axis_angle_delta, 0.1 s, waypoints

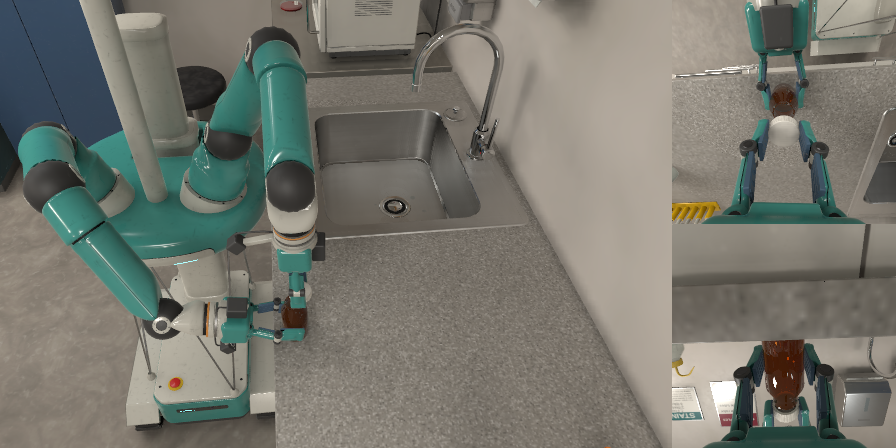R 501 324 946, 0 98 -17, -100 0 0, 46. L 502 334 1040, 0 1 -100, -99 10 0, 37. Camera 1047 334 1741, -70 8 -71, 11 99 1

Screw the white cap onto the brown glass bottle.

right position: -0.1 0.0 0.0; rotation: -0.99 0.04 0.09 0.3; gripper: 3.7
left position: 0.0 -1.0 -1.0; rotation: 0.03 0.27 0.96 0.1; gripper: 2.8
